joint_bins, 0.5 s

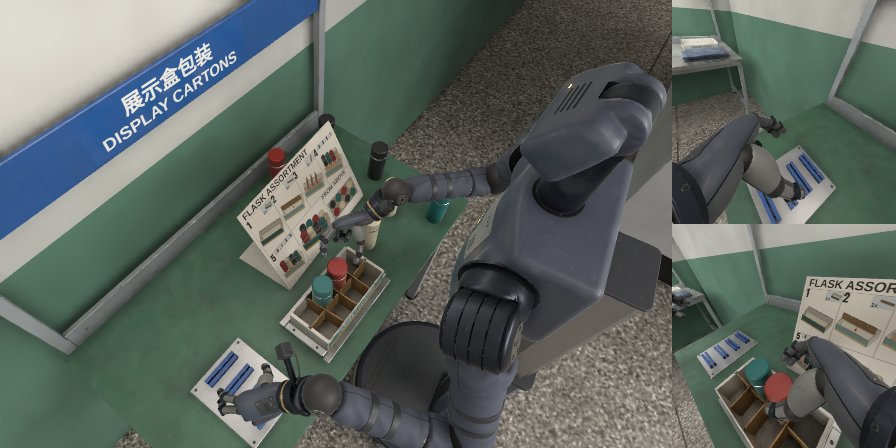R joints 6 26 -40 114 -142 46 -139, 396 28 1004, -19 67 -72, 96 28 1, 68, tips 15 5 125, 24 88 125, 6 88 125, -9 40 63, -21 39 58. L joints -22 13 28 129 14 -60 65, 416 421 1052, 58 -28 -77, -43 -90 0, 86, tips 15 3 124, 24 -97 126, 7 -97 125, -10 -40 66, -22 -39 60. Torso joints 896. Base. Camera 178 531 2024, 23 -48 -85, -87 -49 4

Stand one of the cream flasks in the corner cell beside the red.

86 175 169 149 142 102 134 180 128 128 128 128 128 128 128 128 128 128 128 129 128 128 128 128 129 128 128 129 128 128 227 128 128 128 128 128 128 128 128 128 128 128 128 128 128 128 127 128 128 128
